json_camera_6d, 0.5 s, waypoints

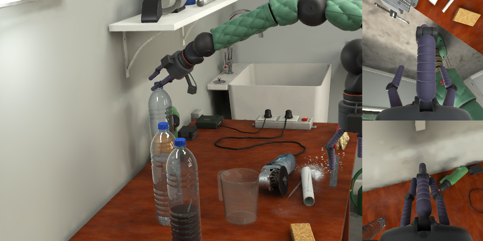R -85 -126 2047, -67 47 58, 17 -66 73, 35. L 387 101 1326, 7 96 29, -61 -19 77, 102. Camera 795, -6 -96 -29
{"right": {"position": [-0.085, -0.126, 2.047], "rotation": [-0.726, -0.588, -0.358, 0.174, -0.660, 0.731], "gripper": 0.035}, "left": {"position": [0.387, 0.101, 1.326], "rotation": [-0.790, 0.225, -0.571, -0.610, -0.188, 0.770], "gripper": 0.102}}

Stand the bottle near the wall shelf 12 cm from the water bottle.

{"right": {"position": [-0.041, -0.085, 1.862], "rotation": [-0.670, -0.551, -0.498, -0.026, -0.653, 0.757], "gripper": 0.000}, "left": {"position": [0.388, 0.101, 1.326], "rotation": [-0.790, 0.223, -0.571, -0.610, -0.189, 0.770], "gripper": 0.102}}
